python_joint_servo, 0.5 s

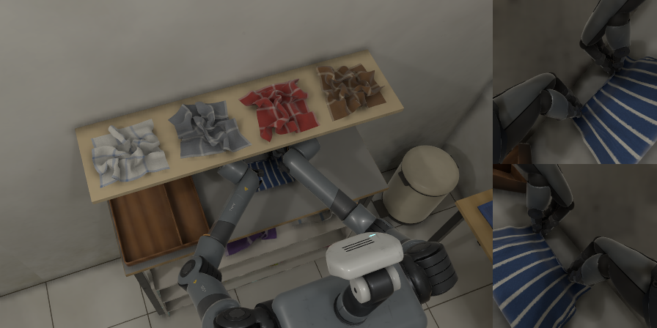R joints 27 12 -23 75 17 -54 7, 678 -115 29, 6 3 -100, 94 34 7, 0, tips 15 39 125, 24 50 125, 6 52 126, -13 50 121. L joints 40 16 -48 68 19 -49 34, 683 7 32, 7 -3 -100, -93 35 -7, 0, tips 16 -40 125, 24 -53 126, 6 -51 126, -13 -49 121. Torso joints 645. Base. Camera -73 291 1501, 44 -19 -88, -34 -94 3
right.servo_j([0.476, 0.209, -0.393, 1.313, 0.304, -0.946, 0.126])
right.gripper.move(0.000)
right.move_thumb(0.015, 0.039, 0.125)
right.move_index(0.024, 0.050, 0.125)
right.move_middle(0.006, 0.052, 0.126)
right.move_ring(-0.013, 0.050, 0.121)
left.servo_j([0.707, 0.272, -0.845, 1.188, 0.332, -0.852, 0.590])
left.gripper.move(0.000)
left.move_thumb(0.016, -0.040, 0.125)
left.move_index(0.024, -0.053, 0.126)
left.move_middle(0.006, -0.051, 0.126)
left.move_ring(-0.013, -0.049, 0.121)
torso.move(0.645)
base.move(0.000, 0.000, 0.000)

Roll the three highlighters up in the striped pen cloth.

right.servo_j([0.550, 0.203, -0.397, 1.218, 0.342, -0.972, 0.109])
right.gripper.move(0.011)
right.move_thumb(0.018, 0.034, 0.123)
right.move_index(0.025, 0.061, 0.124)
right.move_middle(0.006, 0.059, 0.124)
right.move_ring(-0.014, 0.059, 0.121)
left.servo_j([0.778, 0.236, -0.844, 1.080, 0.413, -0.875, 0.546])
left.gripper.move(0.010)
left.move_thumb(0.017, -0.033, 0.123)
left.move_index(0.025, -0.060, 0.123)
left.move_middle(0.006, -0.059, 0.124)
left.move_ring(-0.014, -0.060, 0.121)
base.move(0.000, 0.000, 0.001)
